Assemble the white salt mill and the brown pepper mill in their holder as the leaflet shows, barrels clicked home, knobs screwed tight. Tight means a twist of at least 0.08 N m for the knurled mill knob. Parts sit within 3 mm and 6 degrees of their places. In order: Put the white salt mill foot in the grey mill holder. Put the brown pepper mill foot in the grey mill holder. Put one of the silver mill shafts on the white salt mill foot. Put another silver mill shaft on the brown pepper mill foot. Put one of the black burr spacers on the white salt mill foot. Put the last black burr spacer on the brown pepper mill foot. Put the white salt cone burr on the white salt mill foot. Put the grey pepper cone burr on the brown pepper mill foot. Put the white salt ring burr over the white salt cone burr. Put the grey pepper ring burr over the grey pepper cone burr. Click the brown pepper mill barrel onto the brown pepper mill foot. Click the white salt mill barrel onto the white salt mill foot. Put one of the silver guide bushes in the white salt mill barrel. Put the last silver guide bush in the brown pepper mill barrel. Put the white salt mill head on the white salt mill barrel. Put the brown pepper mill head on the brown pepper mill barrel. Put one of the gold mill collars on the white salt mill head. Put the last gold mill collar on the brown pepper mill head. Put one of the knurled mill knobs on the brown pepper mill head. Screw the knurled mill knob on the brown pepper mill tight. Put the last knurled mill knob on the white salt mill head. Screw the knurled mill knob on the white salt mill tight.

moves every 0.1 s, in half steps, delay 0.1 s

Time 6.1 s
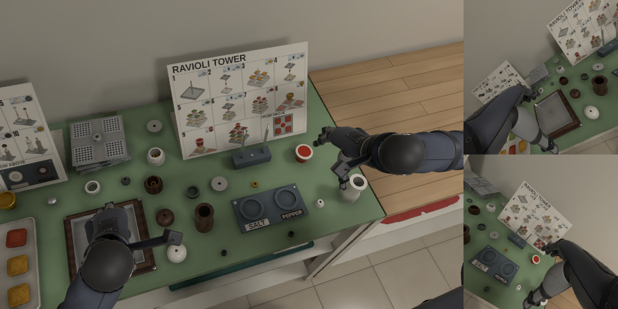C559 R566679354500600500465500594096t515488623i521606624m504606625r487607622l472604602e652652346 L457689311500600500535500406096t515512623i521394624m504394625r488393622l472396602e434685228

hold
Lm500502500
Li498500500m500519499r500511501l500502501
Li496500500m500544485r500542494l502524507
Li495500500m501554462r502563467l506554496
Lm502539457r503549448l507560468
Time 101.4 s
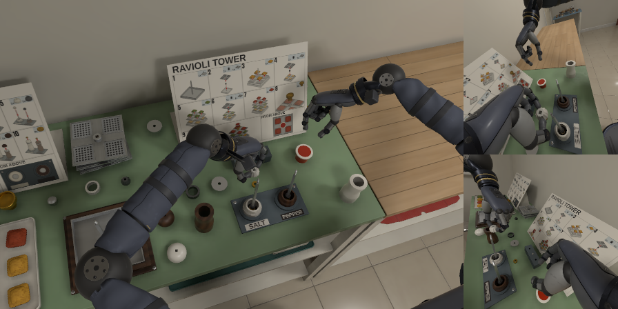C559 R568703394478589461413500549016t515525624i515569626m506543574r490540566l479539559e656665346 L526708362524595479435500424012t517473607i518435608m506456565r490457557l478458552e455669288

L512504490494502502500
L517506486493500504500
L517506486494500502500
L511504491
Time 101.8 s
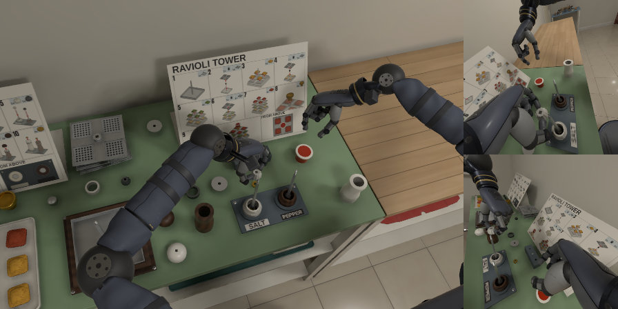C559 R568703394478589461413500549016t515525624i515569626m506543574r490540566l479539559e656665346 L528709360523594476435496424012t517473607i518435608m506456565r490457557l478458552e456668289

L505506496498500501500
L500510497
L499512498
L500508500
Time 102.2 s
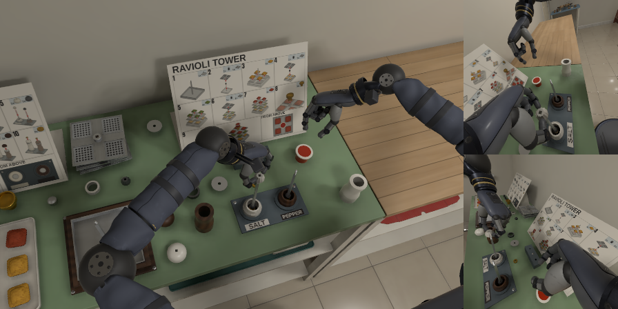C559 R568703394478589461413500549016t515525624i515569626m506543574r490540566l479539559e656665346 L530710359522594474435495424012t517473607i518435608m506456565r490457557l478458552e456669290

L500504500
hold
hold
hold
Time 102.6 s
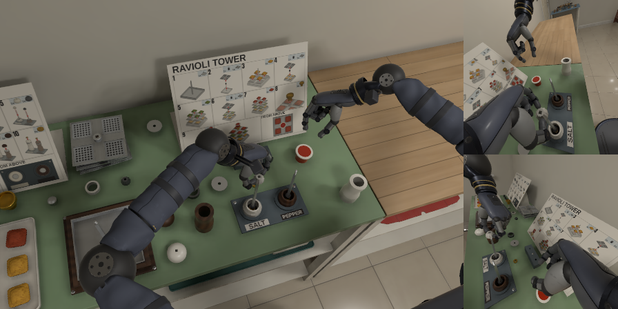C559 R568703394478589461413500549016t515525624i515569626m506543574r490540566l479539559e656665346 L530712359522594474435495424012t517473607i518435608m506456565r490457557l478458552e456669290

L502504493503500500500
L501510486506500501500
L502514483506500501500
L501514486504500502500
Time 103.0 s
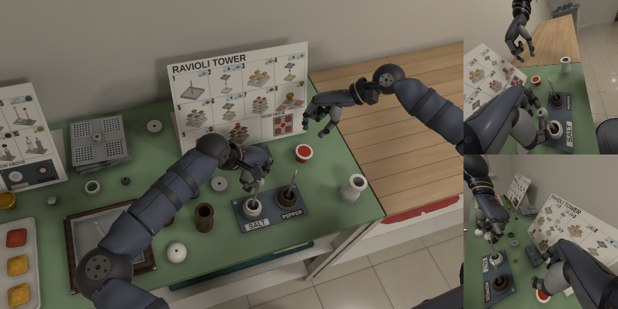C559 R568703394478589461413500549016t515525624i515569626m506543574r490540566l479539559e656665346 L530713357522595477435496424012t517473607i518435608m506456565r490457557l478458552e455670288

L501514492
L500514497
hold
hold
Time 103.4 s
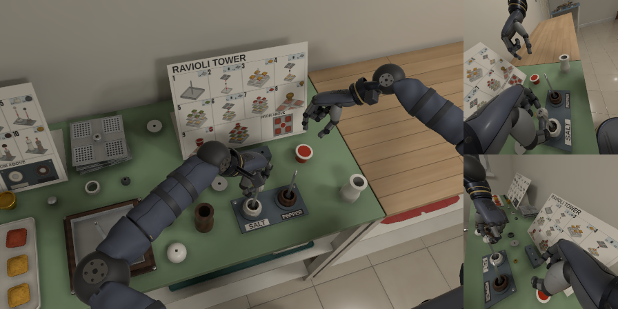C559 R568703394478589461413500549016t515525624i515569626m506543574r490540566l479539559e656665346 L530716356521595478435497424012t517473607i518435608m506456565r490457557l478458552e454671287

hold
L500514500
L500530500
L500544500e500520497
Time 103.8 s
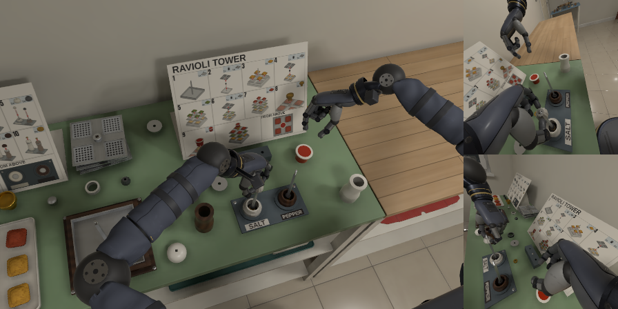C559 R568703394478589461413500549016t515525624i515569626m506543574r490540566l479539559e656665346 L530718356521595478435497424012t517473607i518435608m506456565r490457557l478458552e454672287

L500554500e502520499
L502560499502500499500e504524502
L500562500
L500556500
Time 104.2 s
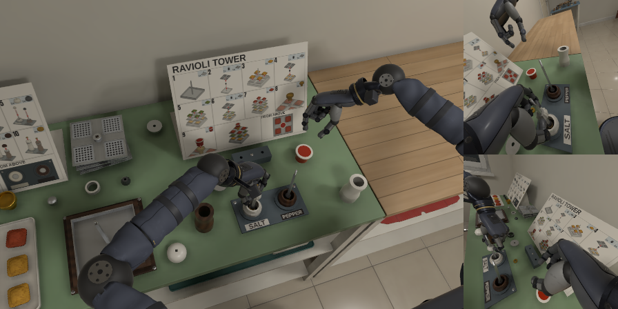C559 R568703394478589461413500549016t515525624i515569626m506543574r490540566l479539559e656665346 L530730356521595478435497424012t517473607i518435608m506456565r490457557l478458552e454677287

L500550500
L500542500
L499534498
L499526498
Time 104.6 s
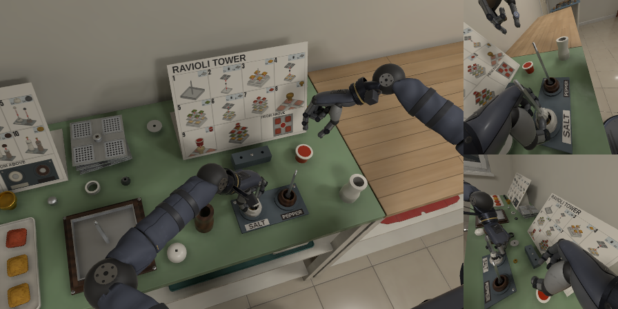C559 R568703394478589461413500549016t515525624i515569626m506543574r490540566l479539559e656665346 L530741356522595478435497424012t517473607i518435608m506456565r490457557l478458552e455683287

L500520500
L500510500
hold
Lt501498499
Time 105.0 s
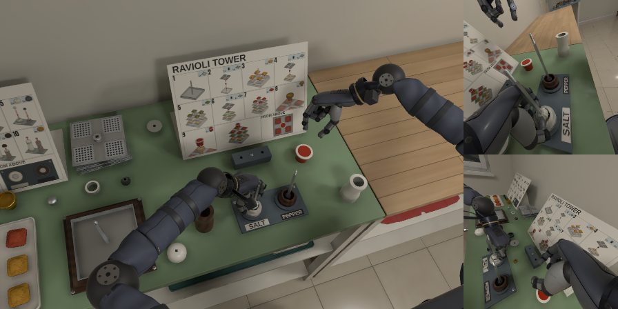C559 R568703394478589461413500549016t515525624i515569626m506543574r490540566l479539559e656665346 L530744356521595478435498424012t517473607i518435608m506456565r490457557l478458552e456685287

hold
hold
hold
hold
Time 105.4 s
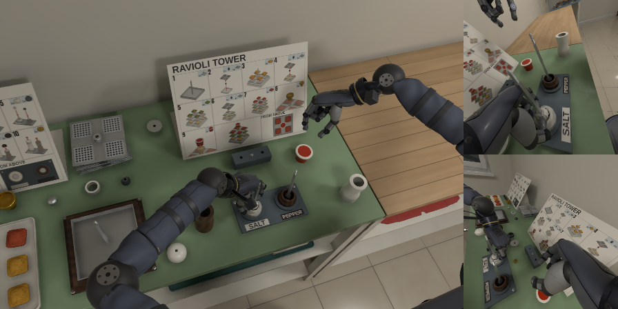C559 R568703394478589461413500549016t515525624i515569626m506543574r490540566l479539559e656665346 L530744356521595478435498424012t518473607i518435608m506456565r490457557l478458552e456685287

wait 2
Lt500499499i500502499
Lt500501500i500499500
Lt500502500i500498500
Lt500504500i500496500
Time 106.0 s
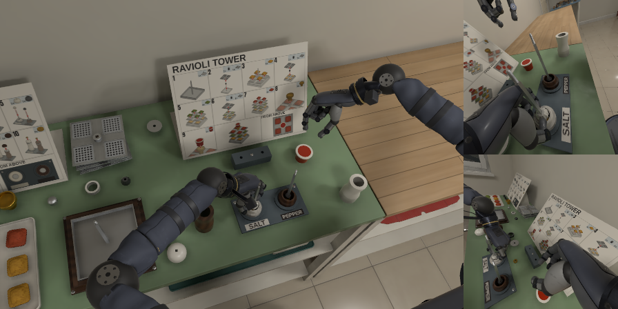C559 R568703394478589461413500549016t515525624i515569626m506543574r490540566l479539559e656665346 L530744356521595478435498424012t518473607i518435608m506456565r490457557l478458552e456685287

Lt499508501i499492500m500501503r500501502l500501502
Lt499506500i499493500m500500506r500502504l500502503
Lm500500506r500501503l500501502
Lt499500499m500500506r501502504l501502503
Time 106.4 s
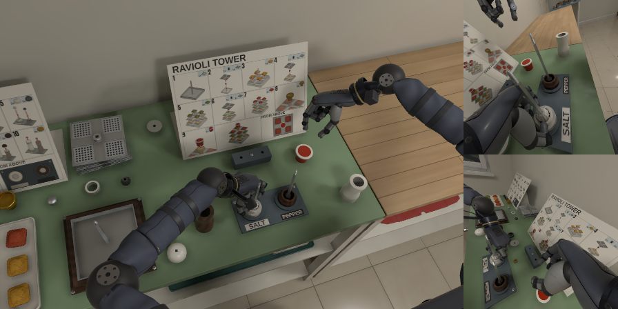C559 R568703394478589461413500549016t515525624i515569626m506543574r490540566l479539559e656665346 L530744356521595478435498424023t517480607i517427608m506456568r490459559l478460554e456685287

L497492503l501501503
L491482508r500501503l501501503
L483472514m500500501r500500502
L478466518l500500502
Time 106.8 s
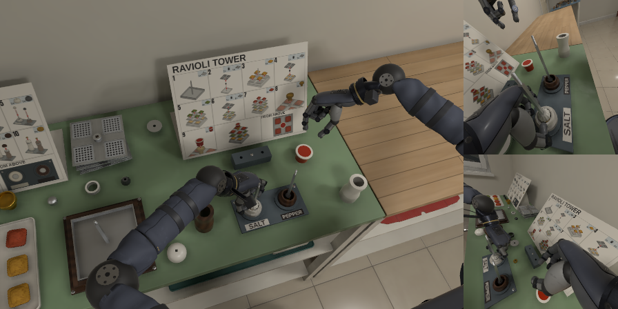C559 R568703394478589461413500549016t515525624i515569626m506543574r490540566l479539559e656665346 L529742357522595478435498424024t517480606i517426608m506456573r491461563l479461558e455685287

L475460523r500500502
L472456526r500499501e501474507
L473456524
L477464519
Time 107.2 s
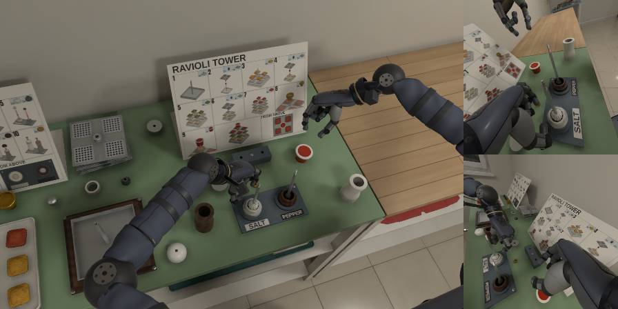C559 R568703394478589461413500549016t515525624i515569626m506543574r490540566l479539559e656665346 L524734362522595478435498424024t517480606i517426608m506456574r490460566l479461560e455681288

L488480510r500500501
L495492504
hold
hold
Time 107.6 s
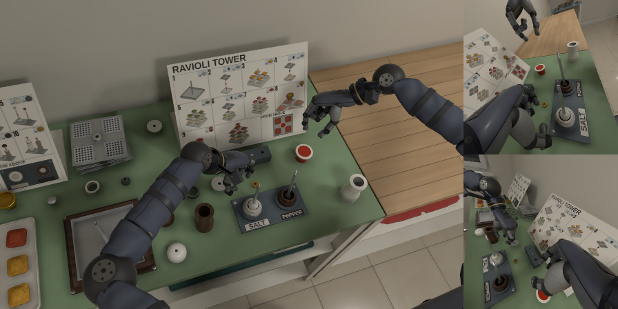C559 R568703394478589461413500549016t515525624i515569626m506543574r490540566l479539559e656665346 L521729364522595478435498424024t517480606i517426608m506456574r491460566l479461560e455678288

L480500501500488500500
L457500501499474498500
L442500501500466497500
L439502501500464497500
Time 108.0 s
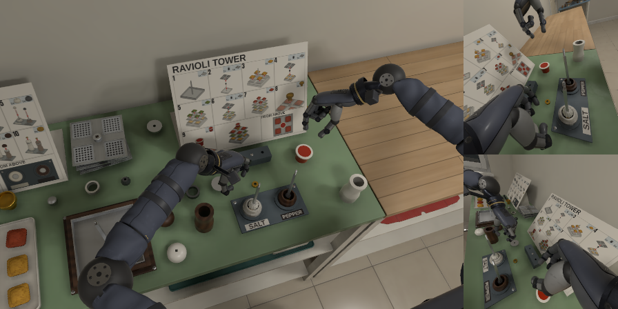C559 R568703394478589460413500549016t515525624i515569626m506543574r490540566l479539559e656665346 L516729365524595480442498418024t517480606i517426608m506456574r491460566l479461560e453678285

L437500502500464497500
L439500504500462497500e472484463
L439500504500462497500
L437500502499462498500
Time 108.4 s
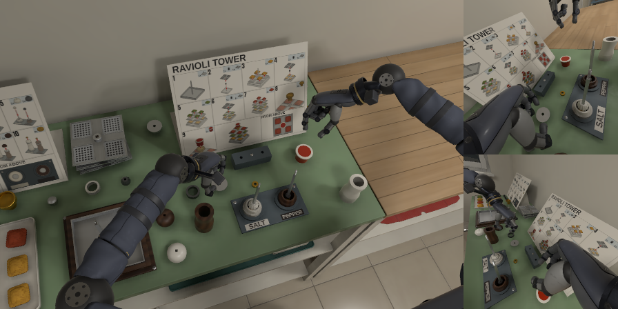C559 R568703394478589461413500549016t515525624i515569626m506543574r490540566l479539559e656665346 L503729366530594488467499406024t517480606i517426608m506456574r491460566l479461560e446676277

L439500501499464498500
L440500503500464497500
L440502503500462497500
L439506504502462499500
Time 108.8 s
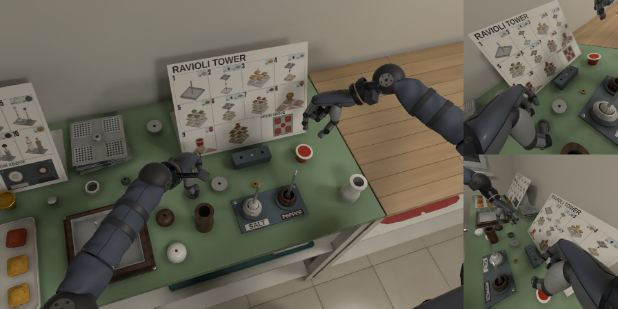C559 R568703394478589461413500549016t515525624i515569626m506543574r490540566l479539559e656665346 L490729367535594497494499400024t517480606i517426608m506456574r491460566l479461560e442674270

L439508504502462499500
L440510503500462497500e492494484
L442510501500462497500e492490484
L444512502502464499500e494502487
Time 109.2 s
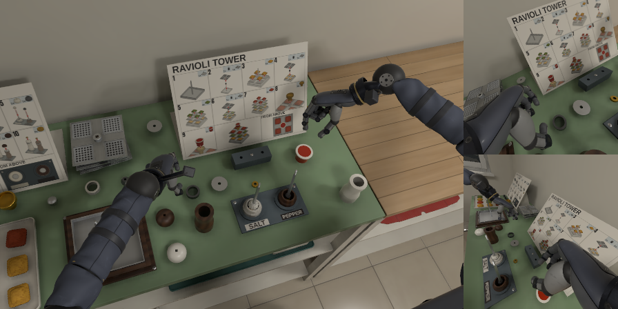C559 R568703394478589461413500549016t515525624i515569626m506543574r490540566l479539559e656665346 L476731368536593507523499403024t517480606i517426608m506456574r491460566l479461560e439673265

L444516502503464500500e495508488
L443516503503462500500
L444520502502462499500
L444520502502462499500
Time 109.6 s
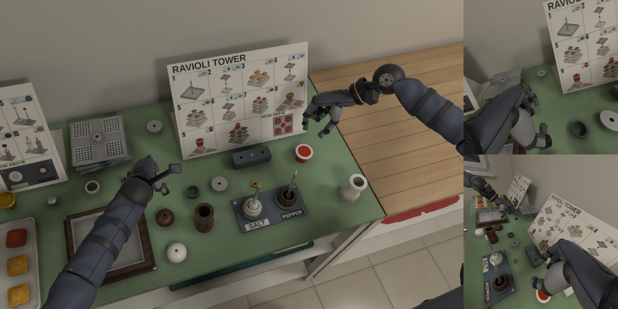C559 R568703394478589461413500549016t515525624i515569626m506543574r490540566l479539559e656665346 L464734369533593518549500413024t517480606i517426608m506456574r491460566l479461560e438674262

L443520503502462499500
L444520504502462499500
L446520503502462499500
L444522502503462500500
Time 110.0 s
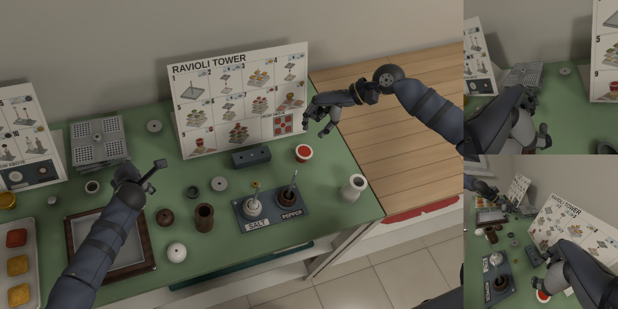C559 R568703394478589461413500549016t515525624i515569626m506543574r490540566l479539559e656665346 L452738370528592528571500430024t517480606i517426608m506456574r491460566l479461560e438677261

L446520503504462499500
L449520503503464497500e507508515
L456518503502468499500
L464512501500476500500
